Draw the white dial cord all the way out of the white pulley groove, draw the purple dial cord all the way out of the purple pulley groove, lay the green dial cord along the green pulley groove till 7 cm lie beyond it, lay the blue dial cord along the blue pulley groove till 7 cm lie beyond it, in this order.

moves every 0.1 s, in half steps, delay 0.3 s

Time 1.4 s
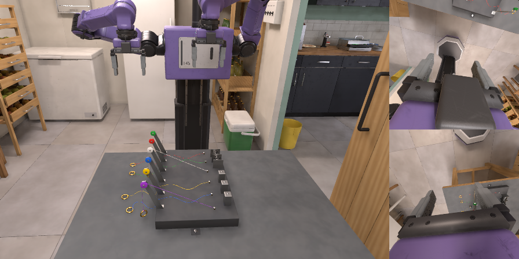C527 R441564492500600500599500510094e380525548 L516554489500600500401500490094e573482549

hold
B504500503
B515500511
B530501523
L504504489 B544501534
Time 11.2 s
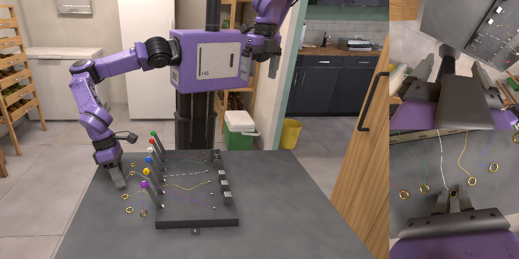C527 R447630409528595489506487401024e398563490 L554554447500600500407500464094e594482519

hold
R500484500500500500504
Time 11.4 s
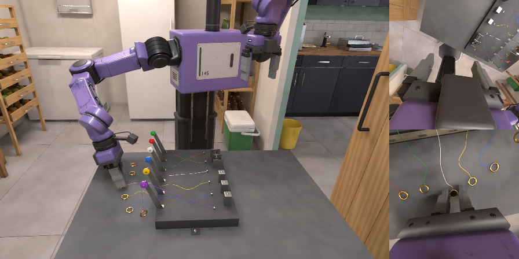C527 R447631409528595489506487401024e398563490 L554554447500600500407500464094e594482519

R502468496500500497510
R512448476504500489500e501484479
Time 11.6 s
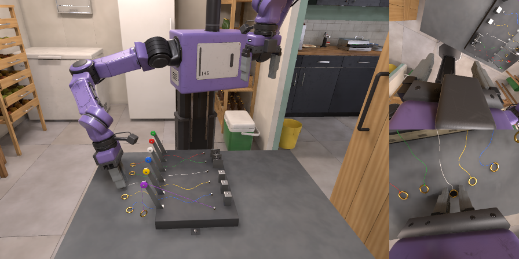C527 R447631409528595489506487401024e398563490 L554554447500600500407500464094e594482519

R522438450507498480500
R532446427512498470500
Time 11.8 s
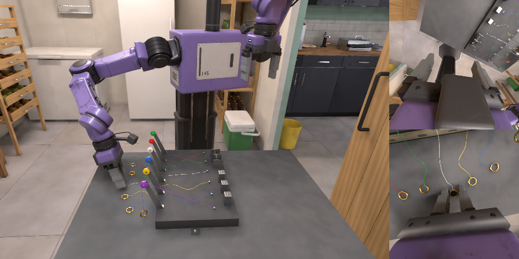C527 R447629409528595489506487401034e398563490 L554554447500600500407500464094e594482519

R533460412513498465500
R530470398513500462500e568336359
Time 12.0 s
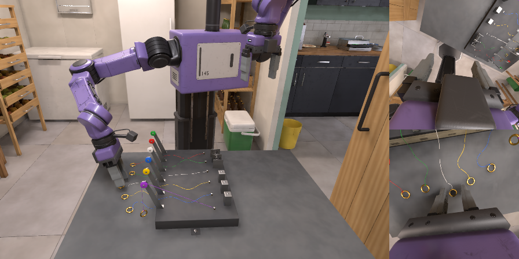C527 R448625406532594490506488401034e398561488 L554554448500600500407500464094e594482519

R528474382512502460500e598372351
R542480374511502456500
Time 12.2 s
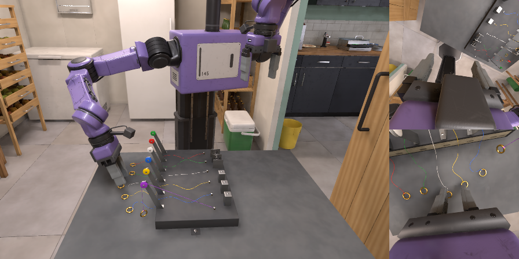C527 R451622402538592494506490401034e400552479 L554554448500600500407500464094e594482520

R562496377511500456500
R577516397509498460500
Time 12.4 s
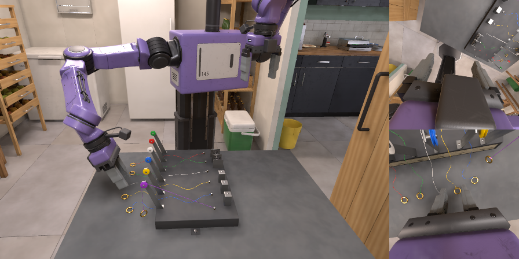C527 R453620395546589498506495400034e405539469 L554554447500600500407500464094e594482519

R583540431505498471500
R577554463
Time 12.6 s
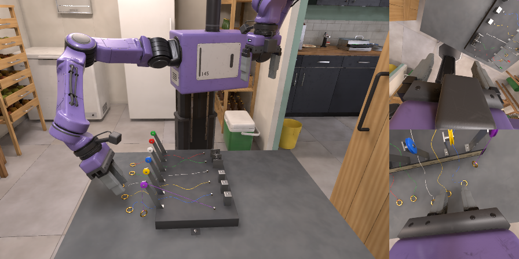C527 R454618386555583501505498400034e415537458 L554554448500600500407500464094e594482519

R561552488
R544542499
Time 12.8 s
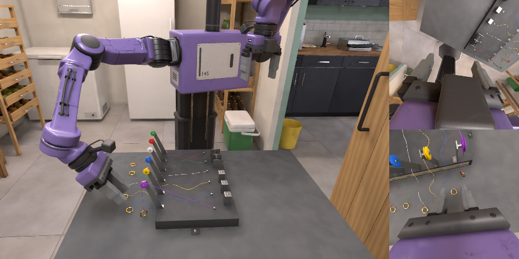C527 R460619378564577504505501400034e424541450 L554554447500600500407500464094e594482520

R527528502
R516518501499500498500
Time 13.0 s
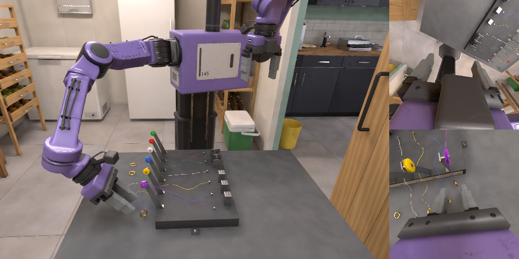C527 R466623375567574505506501400034e428544446 L554554447500600500407500464094e594482519

hold
hold
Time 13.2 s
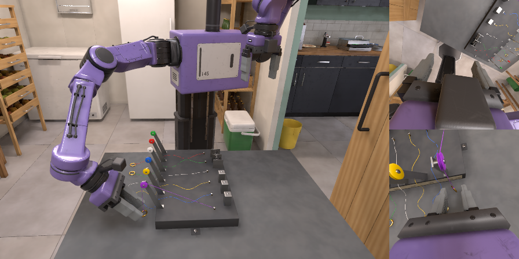C527 R469626375568574504506501400034e429545446 L554554448500600500407500464094e594482519

hold
hold
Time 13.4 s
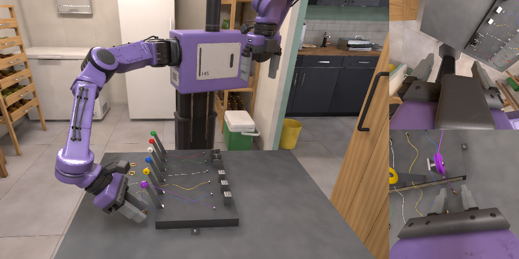C527 R471628375568573504506500400034e430546445 L554554447500600500407500464094e594482519

R501500502500500500466
hold
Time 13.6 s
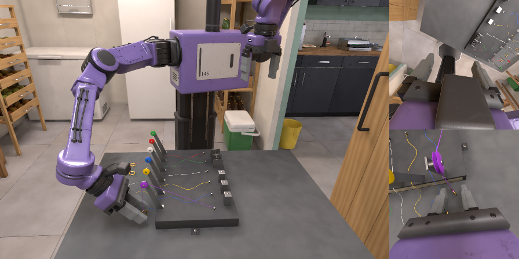C527 R471628375568573504506500400034e430546445 L554554447500600500407500464094e594482519

R500500500
hold
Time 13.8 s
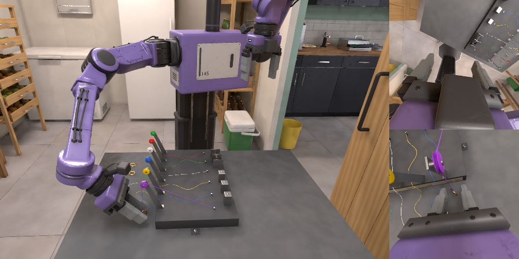C527 R471628375568573504506500400017e430546445 L554554447500600500407500464094e594482519

R494496499
R483490501
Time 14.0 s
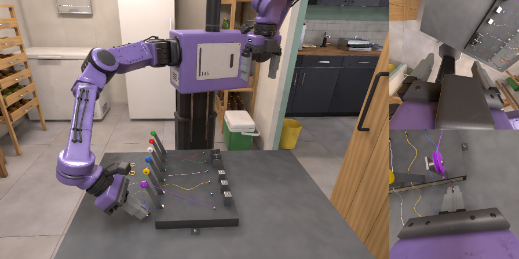C527 R471628375568573504506500400003e430546445 L554554447500600500407500464094e594482519

R464476500
R438454498498500501500
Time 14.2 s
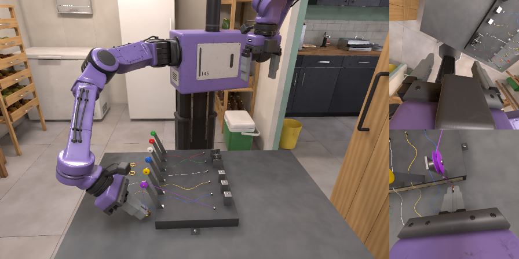C527 R471628375568573504506500400003e430546445 L554554447500600500407500464094e594482519

R421430495498500504500
R418402495495500506500
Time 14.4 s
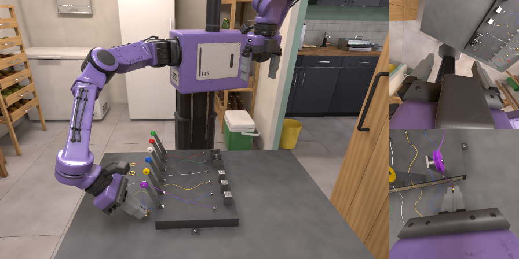C527 R468626375568573504506500400003e429546446 L554554447500600500407500464094e594482519

R429380497493500510500
R453364498491500512500e450440546
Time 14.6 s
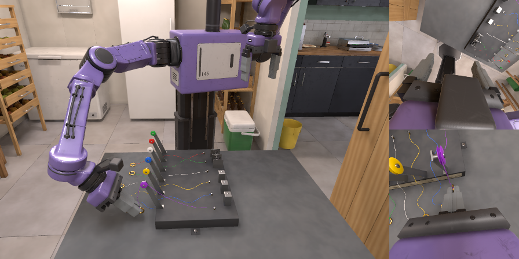C527 R463623375568574503506499400003e427544447 L554554447500600500407500464094e594482519

R477356500491500512500
R501356502492500509500
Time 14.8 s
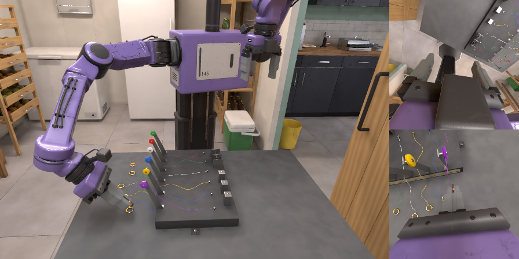C527 R457615374566575502505498400003e423540450 L554554447500600500407500464094e594482519

R516368501
R521394501
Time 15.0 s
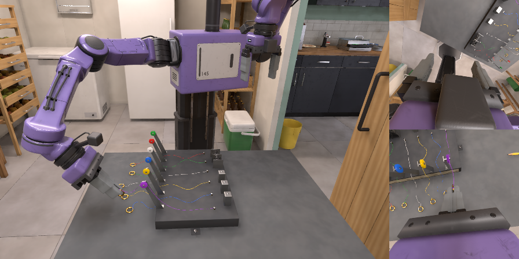C527 R454604374564577500505495400003e419535454 L554554447500600500407500464094e594482519

R518426501
R514458502
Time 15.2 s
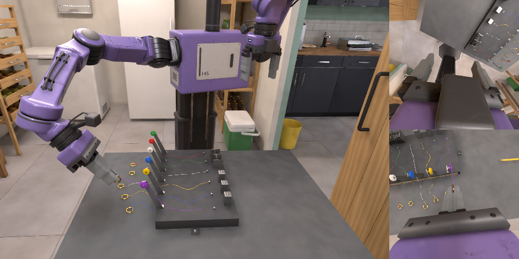C527 R455594374562578498505493400003e417531456 L554554448500600500407500464094e594482519

R506480501
R503492500
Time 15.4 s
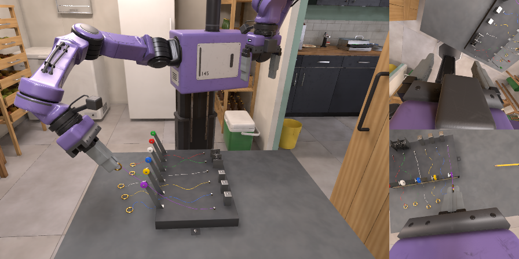C527 R457587374562579498506493400003e417529457 L554554448500600500407500464094e594482519

hold
hold
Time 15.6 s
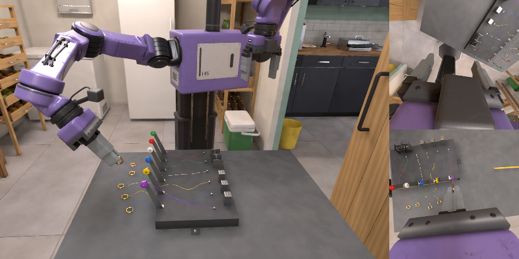C527 R457585374562579498506493400003e417528458 L554554447500600500407500464094e594482519

hold
hold
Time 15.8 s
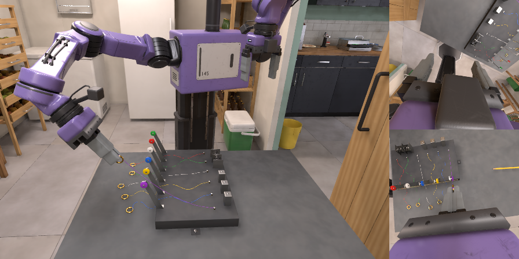C527 R457584374562579498506493400003e417528458 L554554447500600500407500464094e594482519

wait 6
R499504486
R496514472500500503500
R488546459497500512500
R480584455494502522500
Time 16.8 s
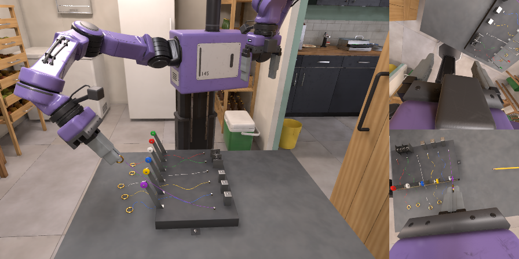C527 R457584374562579498506493400003e417528457 L554554447500600500407500464094e594482519

R472620464490504533500
R469642476489504541500e521524479
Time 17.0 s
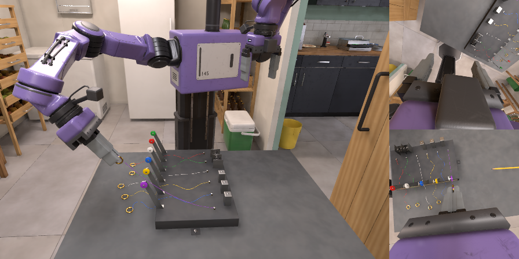C527 R457585372561579498506493400003e420528455 L554554448500600500407500464094e594482519

R469654489489506544500
R472656496487504543500
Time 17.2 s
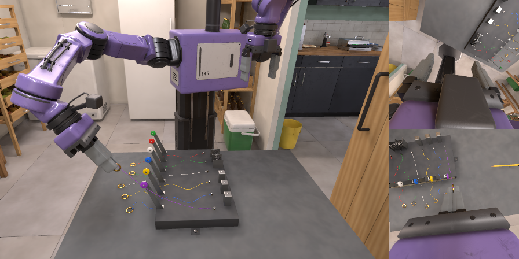C527 R456591368557582497506493400003e424530451 L554554447500600500407500464094e594482519

R479646499488504537500
R486630501490502530500
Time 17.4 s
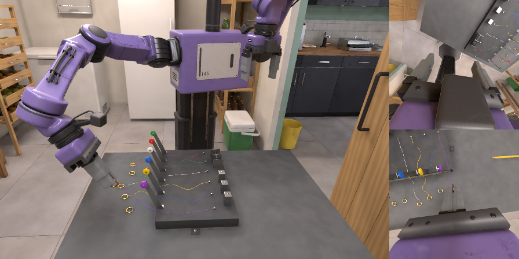C527 R453602367548587495506491401003e425531450 L554554447500600500407500464094e594482519

R493602500
R496574501496502511521
